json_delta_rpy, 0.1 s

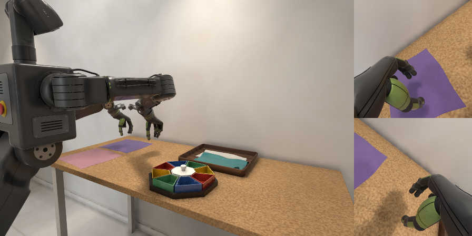R 608 -66 107, 2 5 -100, 100 2 2, 52, tips 15 13 124, 24 80 126, 6 80 126, -10 40 66, -21 39 60. L 607 144 105, 2 -6 -100, -100 0 -2, 52, tips 15 -14 125, 23 -80 125, 6 -80 126, -10 -40 66, -21 -39 60. Base. Camera -324 -794 386, 85 51 -14, 52 -85 1

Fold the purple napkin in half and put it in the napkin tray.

{"base": {"forward": -6.6, "left": 23.9, "turn_left": 0.0}}
